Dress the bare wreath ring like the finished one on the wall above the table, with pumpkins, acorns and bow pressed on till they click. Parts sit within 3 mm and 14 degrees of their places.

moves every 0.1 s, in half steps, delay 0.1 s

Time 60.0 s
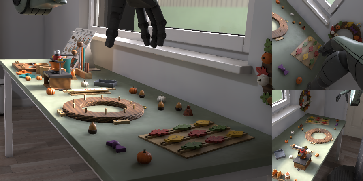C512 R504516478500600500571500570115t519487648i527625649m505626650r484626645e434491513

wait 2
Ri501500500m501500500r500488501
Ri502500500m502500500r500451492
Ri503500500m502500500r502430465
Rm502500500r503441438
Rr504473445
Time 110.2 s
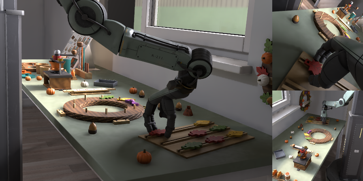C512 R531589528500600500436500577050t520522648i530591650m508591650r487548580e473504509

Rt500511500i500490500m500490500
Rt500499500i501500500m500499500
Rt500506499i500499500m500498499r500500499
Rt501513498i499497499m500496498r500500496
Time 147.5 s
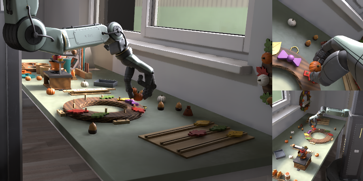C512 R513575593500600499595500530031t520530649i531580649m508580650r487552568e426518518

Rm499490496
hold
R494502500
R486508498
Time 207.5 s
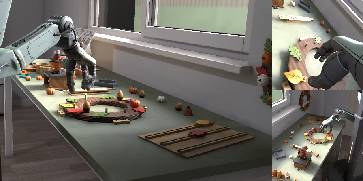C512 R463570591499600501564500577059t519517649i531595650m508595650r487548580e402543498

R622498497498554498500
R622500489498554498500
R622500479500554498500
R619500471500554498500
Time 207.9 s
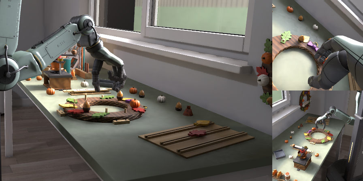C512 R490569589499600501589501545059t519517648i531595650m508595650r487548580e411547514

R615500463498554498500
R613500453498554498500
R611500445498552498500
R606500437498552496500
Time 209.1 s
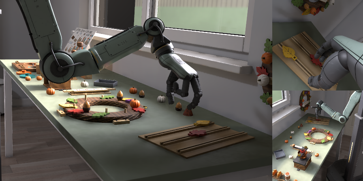C512 R552571541500600501573501432059t519517648i531595650m508595650r487548580e450542532

R529546449498526500500
R513542476498512498500
R504522492498504498500
hold
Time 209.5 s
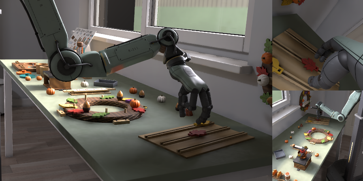C512 R556578534500600501564501423059t519517648i531595650m508595650r487548580e453541531

hold
hold
R516508492t500503500i500497500m500497500
R528516485t500506500i500498500m500498500
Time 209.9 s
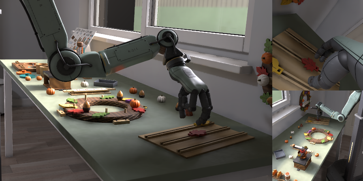C512 R558579533500600500564500423058t519518648i531594650m508594650r487548580e454540531

R526524487t500503500i500499500
R516528492t500502500i500499500m500498500
R508524496t500499500m500499500
R502522500
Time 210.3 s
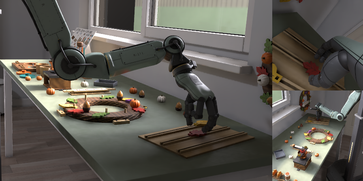C512 R562585531500600500564500423052t519521649i531592650m508592650r487548580e457539531

R500522500
R500520500
R500512500
hold
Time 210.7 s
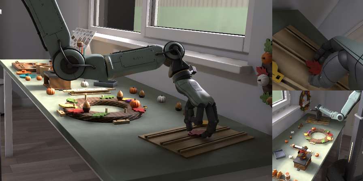C512 R562589531500600500564500423052t519521649i531592650m508592650r487548580e456540531

hold
hold
Rt500503500i500496500m500496500
Rt500506500i500493500m500493500
Rt500510500i500490500m500490500
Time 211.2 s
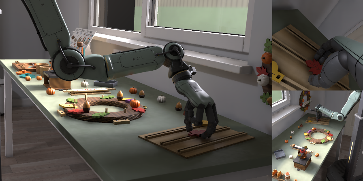C512 R562589531500600500564500423046t519523649i531588650m508588650r487548580e456540531

Rt500511500i500490500m500489500
Rt500502499i500499499m500499499
Rt501509498i499498499m500498498r500500497
Rt502516496i499495498m500496497r500500496
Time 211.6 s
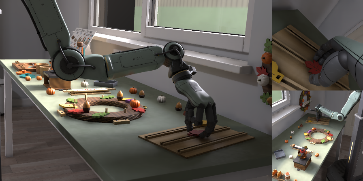C512 R562589531500600500564500423043t519524649i531586650m508585650r487548579e456540531

Ri499493499m500494498
Rt501516497i499491498m500492498r500500497
Rr500500497
Rr500500497
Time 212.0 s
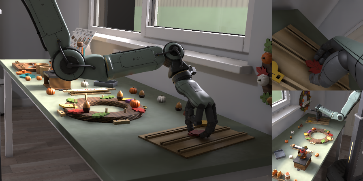C512 R562589531500600500564500423042t520525648i531586650m508585650r487548574e456540531

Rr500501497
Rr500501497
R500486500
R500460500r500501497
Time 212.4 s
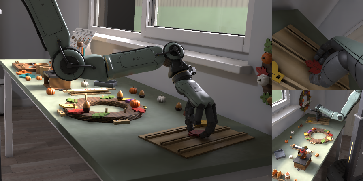C512 R562588531500600500564500423042t520525648i531586650m508585650r487549571e456540531

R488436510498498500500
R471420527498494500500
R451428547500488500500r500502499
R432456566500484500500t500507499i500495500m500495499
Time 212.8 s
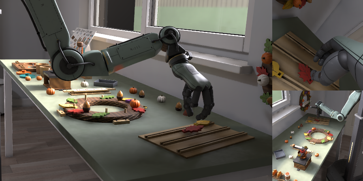C512 R556572537501600500568499426020t520539646i530578648m508578648r487551568e453541532

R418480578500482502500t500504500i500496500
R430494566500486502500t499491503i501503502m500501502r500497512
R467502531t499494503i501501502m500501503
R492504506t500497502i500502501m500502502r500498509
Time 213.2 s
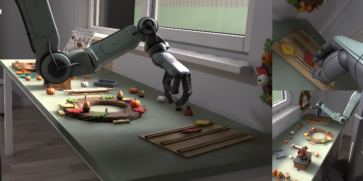C512 R542569550502600499574498433023t520536648i531578650m508577649r487549577e444543533

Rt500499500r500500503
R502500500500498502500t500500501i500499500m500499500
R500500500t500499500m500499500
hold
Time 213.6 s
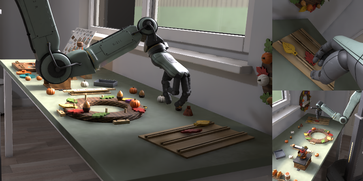C512 R543569550500600499575499434023t520535649i531577650m508577650r487549580e444543533

R500500500t500502500i500499500m500499500
R508502496500506500500t500505500i500496500m500495500
R518504488500514500500i500494500m500495500
R528508481500522500500t500505500i500494500m500494500
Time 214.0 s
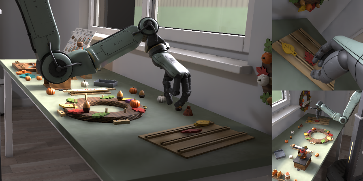C512 R544570548500600500571500430015t520539649i531573650m508573650r487549580e446543534

R535514475500530500500t500504500i500494500m500494500
R537518473500532500500t500504500i500494500m500494500
R535520475500530500500t500504500i500494500m500494500
R531522479500526500500t500504500i500494500m500495500
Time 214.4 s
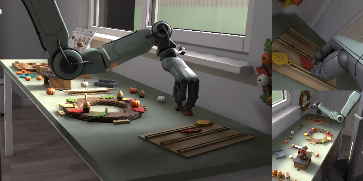C512 R552574543500600500553500415003t520544649i531566650m508566650r487549580e455539536

R528524483500522500500t500505500
R522526485500518498500t500505500
R516530488500514498500t500502499i499498499m500498499
R510528492500508500500t500507497i499496498m500496498r500500498
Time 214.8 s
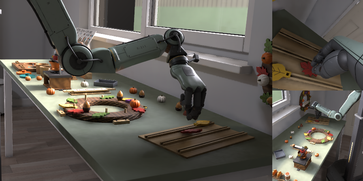C512 R557580540500600500540500408000t520549649i531562650m508562650r487549580e461537537

R506522498500504500500t501510496i499494497m499494497r500500496
R502518500i499495498m499496498
R500516500t500502500i499499500m500499500r500500496
R498516500i499499500r500500497
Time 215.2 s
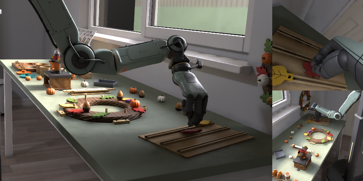C512 R558585539500600500538500408000t520550648i531561650m508561649r487549576e462536537

R498514500r500500497
R500510500m500499499r500501498
hold
hold
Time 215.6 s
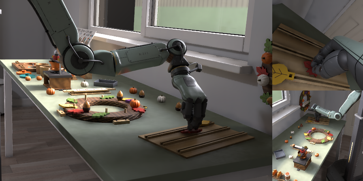C512 R558587539500600500538500408000t520549649i530561650m508561650r487550572e462536537

R500504500500496500500
R500506498500492500500
R498508498500488500500r500500501
R496510498500486500500
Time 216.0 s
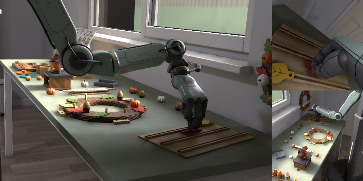C512 R558587539501600500544500410000t519549649i530560650m508561650r487550573e460537536

R494512496500484502500
R492512494500482502500
R490512492500482502500
R486512488500482502500
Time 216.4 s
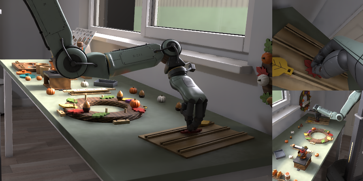C512 R557587538501600500555500416000t519549649i530560649m508561649r487550573e456539534

R484512486500482502500
R486510486500484502500
R490510492i501501500
hold
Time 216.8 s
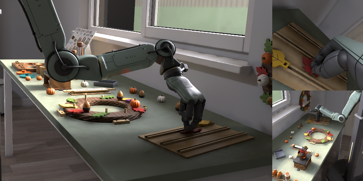C512 R555587536501600500564500423000t519548649i530560649m508561649r487550573e451542531

hold
R498510498t500503499
hold
R500502500
R500494500
R500480500
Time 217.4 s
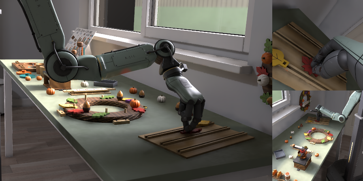C512 R555587536500600500564500423000t519549648i531561649m508561649r487550573e451542531

R500468500i499499500
R500458500
R500456500
R500472500
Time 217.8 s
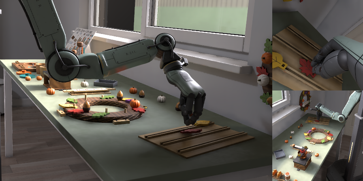C512 R555579536500600500564500423000t519549648i531561650m508561650r487550573e452541532

hold
hold
hold
Rt500501500i500502501m500498499
Rt499488503i501516504m499493493
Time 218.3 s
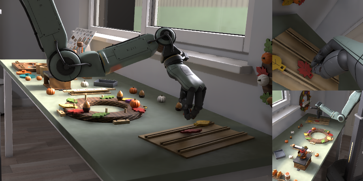C512 R555577536500600500564500423000t519549649i531562650m508561649r487550573e452541532

Rt499469504i498538504m498484470r500499502
Rt497457502i494551500m498488453r500499504
Rt502460499i490543496m500500452r500499506
Rt502468495i492526494m502505474
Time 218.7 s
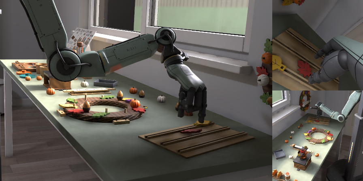C512 R555577536500600500564500423054t518507652i525614652m506547601r487549577e452541532

Rt502479495i494511496
Rt500488497m501502497
hold
R502500500500492500500t500507501i500498500
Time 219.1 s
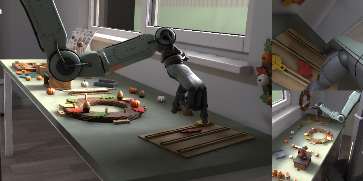C512 R555577536500600500564500423081t519487647i520620650m508552590r487548580e452541532

R502502500500476500500t500512501i500495500
R500502500500460500500t500514501i500493500
R500502502500448500500t500512500i500495499
R502502504500440500500t500511500i500497498
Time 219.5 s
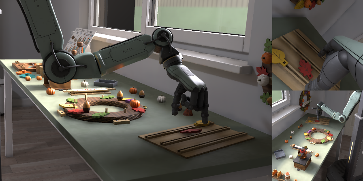C512 R555577537499600500583500444060t520502649i520610651m508552590r487548580e448543529

R502504504502436498500t500505500i500496499
R502504502502434498500t500505500i500493499
R502502502500436500500i500496500
R502502502500436500500i500496500
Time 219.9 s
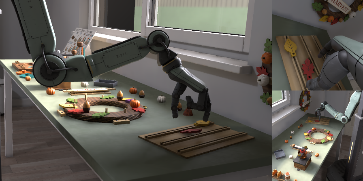C512 R556578538500600499600500491050t520509649i520604650m508552590r487548580e443544525

R502504504502438500500t500504500i500496500m500500499r500500499
R502504504502438500500t500501500i500498500m500501500r499500500
R502502502502438500500m500501500r500500501
R502502502502442500500m500500501r500500501
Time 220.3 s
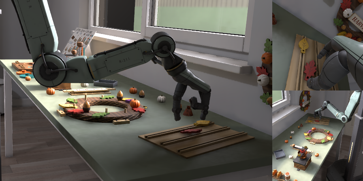C512 R556579538500600500592500538047t520512649i520601650m508553590r486548580e447543522

R502502502502452500500m500499500
R502500500500468500500
R500500500500486500500
hold
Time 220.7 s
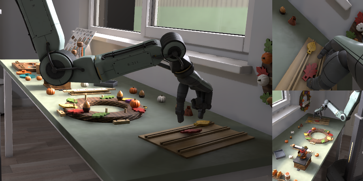C512 R556579539501600500579500561047t520511649i520602650m508552590r486548580e452542520

hold
hold
R494514504
R488528508
R488530506500500502500
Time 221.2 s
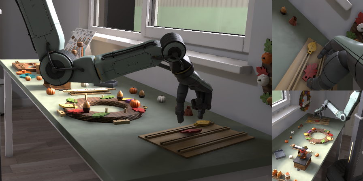C512 R555581539500600500580500561047t520511649i520602650m508552590r487548580e450542520

R494526502
R500522502
R500520500
R500518500
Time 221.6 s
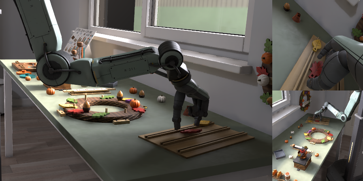C512 R554587540499600500580500561047t520511649i520602650m508552590r487548580e449543520

R500518500
hold
hold
Rt500502500i500498500
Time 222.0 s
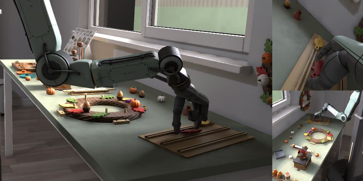C512 R554589540500600500580500561047t520511649i520602650m508552590r487548580e448543520

R500502500t500505500i500494500
Rt500509500i500491500
Rt500510500i500488500
Rt500503500i500496500r500500499
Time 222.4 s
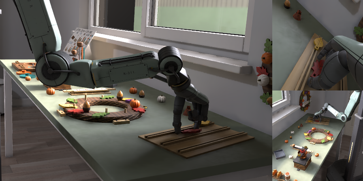C512 R555589540500600500580500561038t520517649i520597650m508552590r487548580e448543520

Rt500508499i501492499m500500497r500500497
Rt500513498i501487498m500500496r500500496
Rt501514498r500500496
Rt501510499i501491499m500500496r500500496
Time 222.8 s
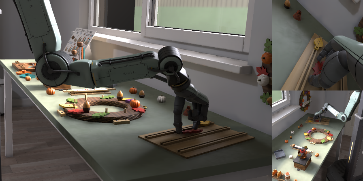C512 R554589540500600500580500561031t520522648i520591649m508552586r487548577e448543520

Rt500504500i500496500m500500496r500500497
Rt499498501i499501501m500500496r500500497
Rt499494501i499505501m500500499r500501499
Rm500500502r500501502
